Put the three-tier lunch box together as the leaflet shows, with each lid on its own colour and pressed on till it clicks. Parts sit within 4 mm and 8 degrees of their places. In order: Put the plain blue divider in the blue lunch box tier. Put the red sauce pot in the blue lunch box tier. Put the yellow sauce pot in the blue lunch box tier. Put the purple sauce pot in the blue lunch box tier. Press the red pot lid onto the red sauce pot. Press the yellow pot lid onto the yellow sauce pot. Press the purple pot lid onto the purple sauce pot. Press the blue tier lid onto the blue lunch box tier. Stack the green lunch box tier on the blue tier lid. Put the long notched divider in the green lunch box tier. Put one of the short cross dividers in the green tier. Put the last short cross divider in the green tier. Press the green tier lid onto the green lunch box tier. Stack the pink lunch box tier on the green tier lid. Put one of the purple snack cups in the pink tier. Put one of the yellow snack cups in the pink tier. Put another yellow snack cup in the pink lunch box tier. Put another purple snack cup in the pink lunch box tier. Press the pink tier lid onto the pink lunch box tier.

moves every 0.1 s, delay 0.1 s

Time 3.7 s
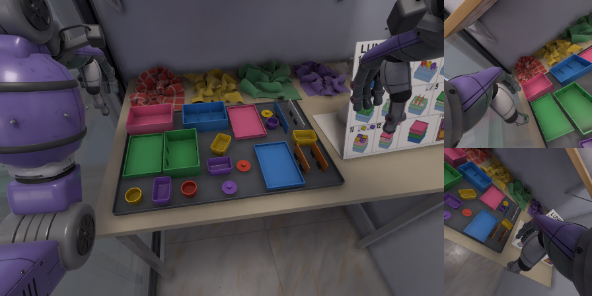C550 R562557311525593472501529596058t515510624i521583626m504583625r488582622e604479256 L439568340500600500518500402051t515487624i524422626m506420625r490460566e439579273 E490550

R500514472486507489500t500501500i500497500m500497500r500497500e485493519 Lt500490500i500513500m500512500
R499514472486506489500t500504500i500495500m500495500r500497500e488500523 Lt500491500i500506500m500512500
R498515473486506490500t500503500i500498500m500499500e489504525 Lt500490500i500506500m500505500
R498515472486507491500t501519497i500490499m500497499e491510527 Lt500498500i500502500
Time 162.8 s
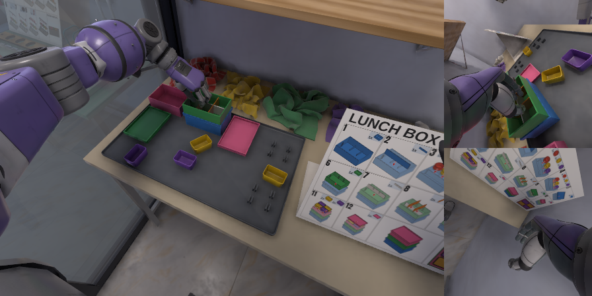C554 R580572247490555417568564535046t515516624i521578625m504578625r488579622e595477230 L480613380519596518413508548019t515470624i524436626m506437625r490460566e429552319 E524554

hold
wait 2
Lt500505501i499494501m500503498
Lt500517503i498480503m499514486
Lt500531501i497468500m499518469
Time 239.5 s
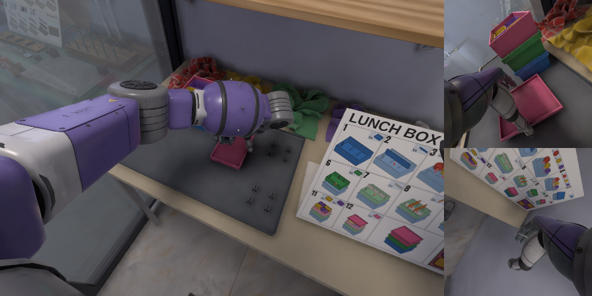C554 R580572247490555417568564535046t515516624i521578625m504578625r488579622e595477230 L508636351500600500591500458071t515513623i515398625m506456575r490460566e464566316 E524554

L500505500
Li500496499
Lt500499500
Lt500490502i500504501
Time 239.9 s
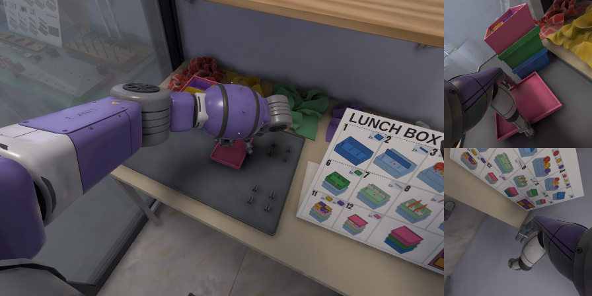C554 R580572247490555417568564535046t515516624i521578625m504578625r488579622e595477230 L508637351500600500591500458072t516513623i515395624m506456575r490460566e465566315 E524554

Lt500479504i500518504m500500497r500500498
Lt500468503i500531505r500500497
Lt501466502i501534504m500500497r500500497
Lm500500497r500500497
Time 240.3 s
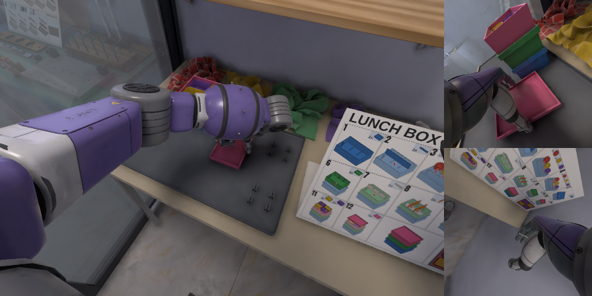C554 R580572247490555417568564535046t515516624i521578625m504578625r488579622e595477230 L508637351500600500591500458066t515508624i515398625m506456572r490460563e465566315 E524554

L500501500m500500497r500500497
Lt501466502m500500497r500500497
Lm500500497r500499497
hold
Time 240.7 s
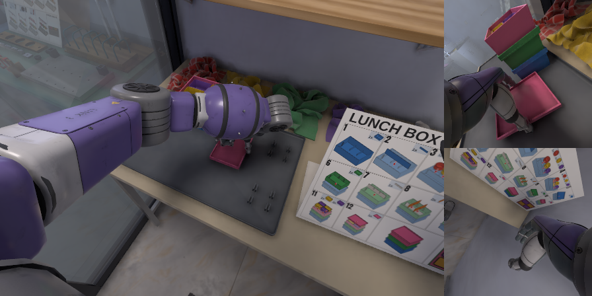C554 R580572247490555417568564535046t515516624i521578625m504578625r488579622e595477230 L508637351500600500591500458066t515508624i515398625m506456568r490460560e465566316 E524554

L500500500m500500497r500499498
L500493498500503500500
L501484497500506500500m500500497r500499498
L501475494500510500500
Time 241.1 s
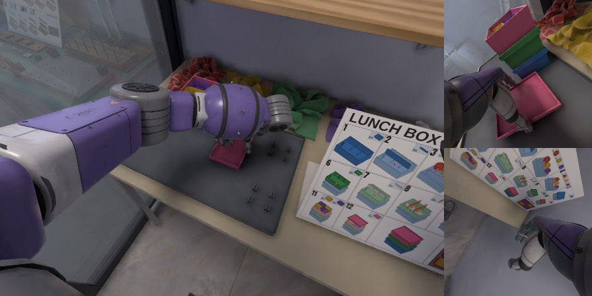C554 R580572247490555417568564535046t515516624i521578625m504578625r488579622e595477230 L508635351500600500589500455066t515508624i515398625m506456565r490459557e463565316 E524554

L501470491500515500500m500499498r500499499
L499468491500518500500
L497468493499518500500e479481509
L495470495499518500500e479480508
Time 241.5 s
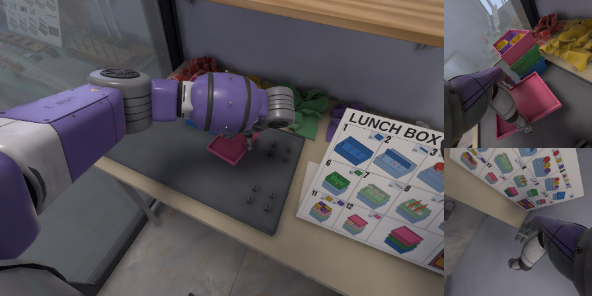C554 R580572247490555417568564535046t515516624i521578625m504578625r488579622e595477230 L508621347500600501577500436066t515508624i515398625m506455562r490457556e454558320 E524554

L494472496500518500500e478482506
L492473497500517500500e477482504
L490472498499518500500
L490473500499518500500
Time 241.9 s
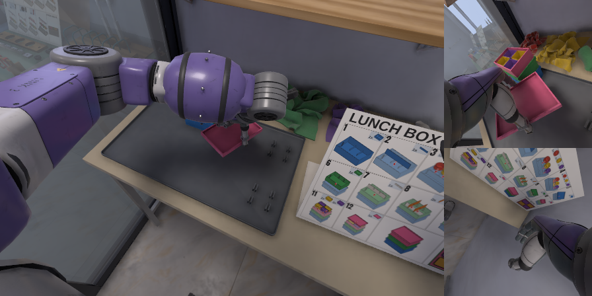C554 R580572247490555417568564535046t515516624i521578625m504578625r488579622e595477230 L505609345500600500556500417066t515508624i515398625m506455562r490457556e443550322 E524554

L490477503500518500500
L489479508500518500500
L489482512500518500500
L489486515500518500500
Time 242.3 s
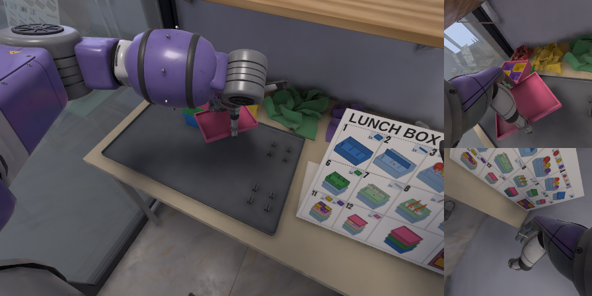C554 R580572247490555417568564535046t515516624i521578625m504578625r488579622e595477230 L500599348500600500531500405066t515508624i516398625m506455562r490457556e431544322 E524554

L489488519500518500500
L489490521499517500500
L489492524499518500500e478488493
L489494526500518499500e480489492
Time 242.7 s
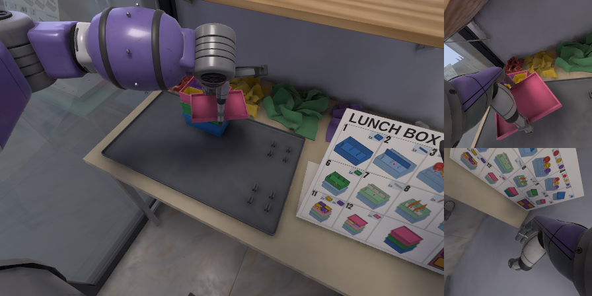C554 R580572247490555417568564535046t515516624i521578625m504578625r488579622e595477230 L496594356499600499504499400066t515508624i516398625m506455562r490457556e421539319 E524554

L488495528501518499500
L489496530501517500500
L488499532500518500500
L490499530500517499500
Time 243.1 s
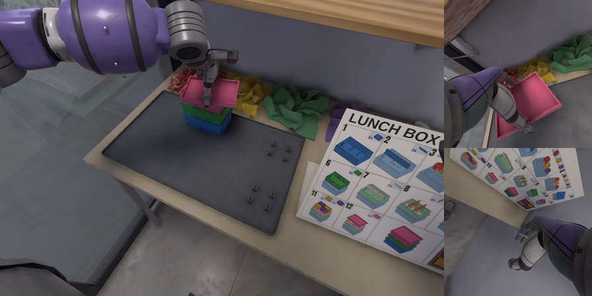C554 R580573247490555417568564535046t515516624i521578625m504578625r488579622e595477230 L491593369499600500477500403066t515508624i516398625m506455562r490457556e415537316 E524554

L490499527500515499500
L492499521500511500500
L495500514501507500500
L498500506501504500500
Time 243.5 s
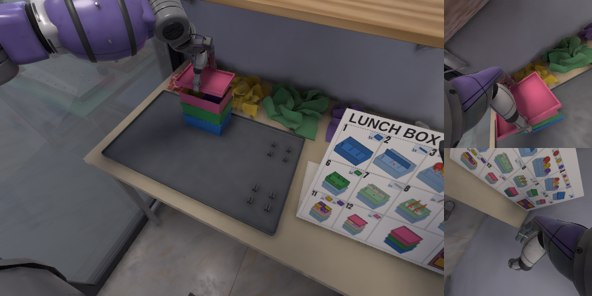C554 R580572247490555417568564535046t515516624i521578625m504578625r488579622e595477230 L487592380500600500458499409066t515508624i516398625m506455562r490457556e415536316 E524554

hold
Lt502465502i500532503
hold
L500501500
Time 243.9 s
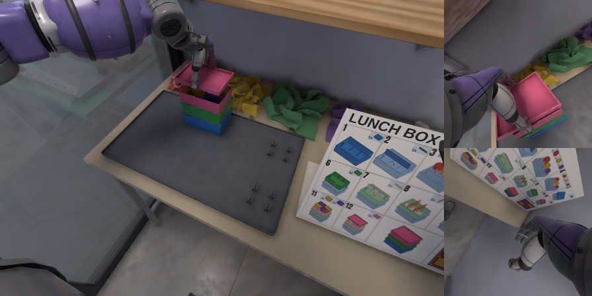C554 R580572247490555417568564535046t515516624i521578625m504578625r488579622e595477230 L487592381500600500456500410066t516508624i515399625m506455562r490457556e414536316 E524554

L501506501500499500500
L501512501500499499500
L500517501
L500518500
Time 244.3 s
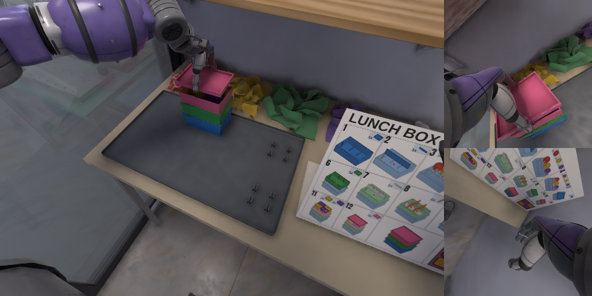C554 R580572247490555417568564535046t515516624i521578625m504578625r488579622e595477230 L487596381501600500456500410066t516508624i514399625m506455562r490457556e415538316 E524554

L501516500
L500511500t500465501
L500508500
L500507500e501499501
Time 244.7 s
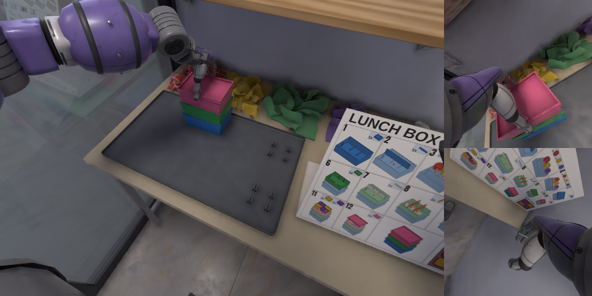C554 R580572247490555417568564535046t515516624i521578625m504578625r488579622e595477230 L487602381501600500456501410066t516508624i514398625m506455562r490457556e416540316 E524554

L500510500
L500511500
L499511499
L499510499
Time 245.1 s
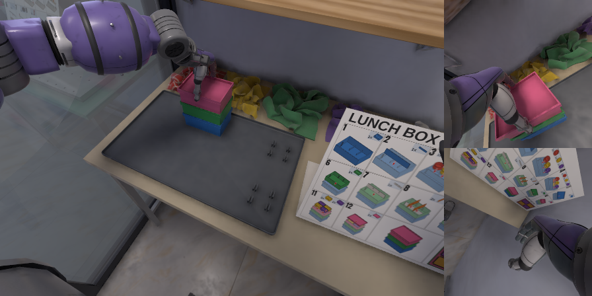C554 R580572247490555417568564535046t515516624i521578625m504578625r488579622e595477230 L488603382501600501456501410066t515508624i514399625m506455562r490457556e416540317 E524554

L499504500
L499499499
L499499499
hold
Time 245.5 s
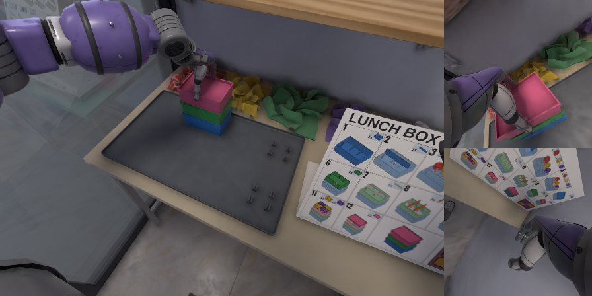C554 R580572247490555417568564535046t515516624i521578625m504578625r488579622e595477230 L487602381501600500456501410066t515508624i514399625m506455562r490457556e416539316 E524554

Lt500465502i503531503
hold
hold
hold
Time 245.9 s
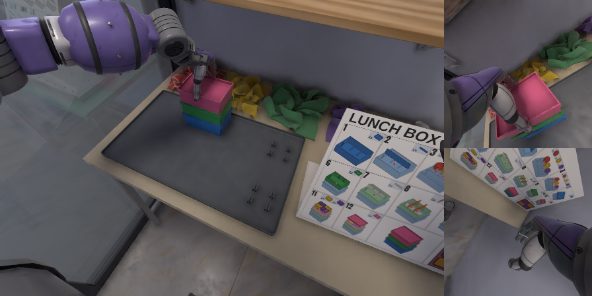C554 R580572247490555417568564535046t515516624i521578625m504578625r488579622e595477230 L487602381501600500457500410066t515507624i516398625m506455562r490457556e416539316 E524554

Lt499479502i500519503
Lt500497501i500503501
Lt500501500i500499500
Lt500501500
Lt500501500i500499500
Lt500501500
Lt500503499i500498499m500501503r500501503
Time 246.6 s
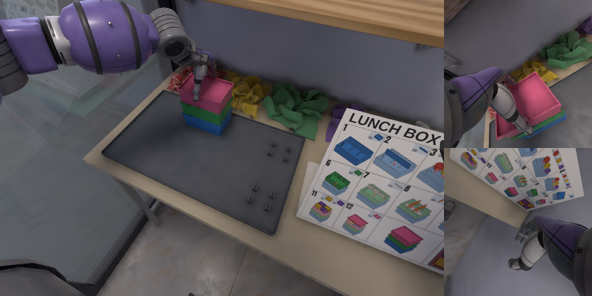C554 R580572247490555417568564535046t515516624i521578625m504578625r488579622e595477230 L487602381501600500456501410071t515511623i516395624m506455562r490457556e416539316 E524554

Lm500501506r500501505
L500497500m500500506r500501505
L500491500t500500501i499498499m500500506r500501506
L500484500m500500506r500501505
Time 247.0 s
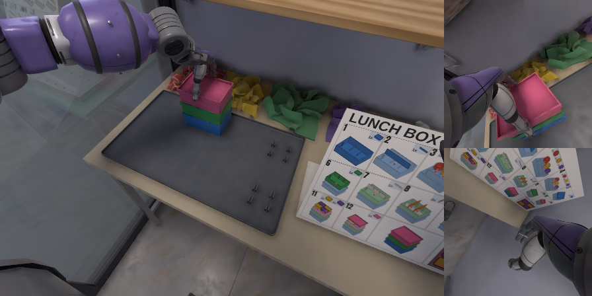C554 R580572247490555417568564535046t515516624i521578625m504578625r488579622e595477230 L487600381501600500457500410072t515513623i516396624m506456569r490459562e415539316 E524554

L499480499i500498499
L497482495
L494485488m500500501r500500501
L490489480
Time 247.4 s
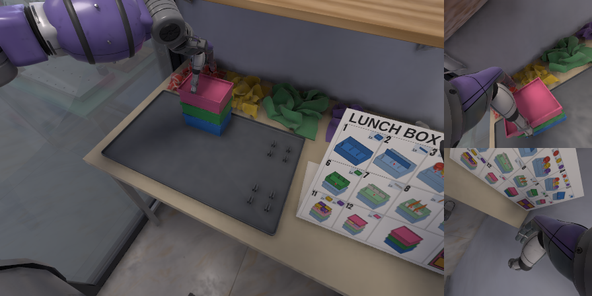C554 R580572247490555417568564535046t515516624i521578625m504578625r488579622e595477230 L486592378501600500456501410070t515512623i515398625m506456574r490460566e412536314 E524554

L485491470
L482493462
L480494459
L481495460
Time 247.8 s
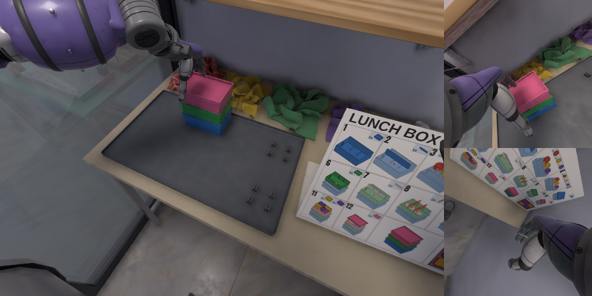C554 R580572247490555417568564535046t515516624i521578625m504578625r488579622e595477230 L478589363501600501457501410070t515512623i515398625m506456574r490460566e400534305 E524554

L483496464
L485497469
L490498479
L494499488
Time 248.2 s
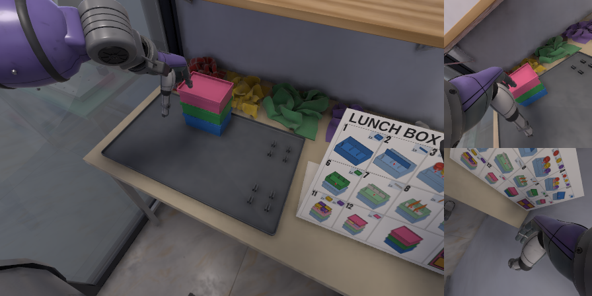C554 R580572247490555417568564535046t515516624i521578625m504578625r488579622e595477230 L472587350501600501457501410070t515512623i515399625m506456574r490460566e392532297 E524554

L497499495
hold
L500500500
hold
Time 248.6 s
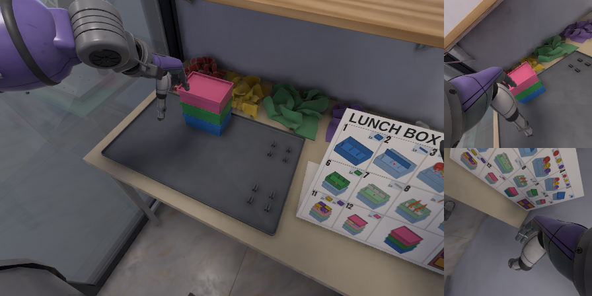C554 R580572247490555417568564535046t515516624i521578625m504578625r488579622e595477230 L471587348501600500456501410070t515512623i515399625m506456574r490460566e391532296 E524554

hold
hold
hold
hold
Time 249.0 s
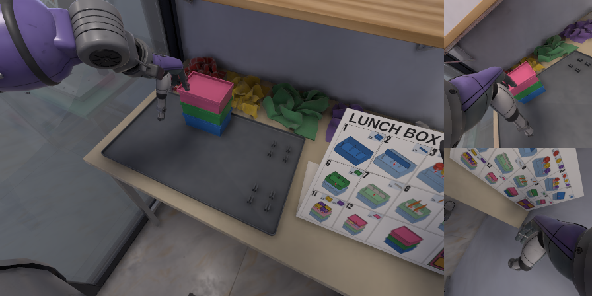C554 R580572247490555417568564535046t515516624i521578625m504578625r488579622e595477230 L471587348501600500456500410070t515512623i515399625m506456574r490460566e391532296 E524554

hold
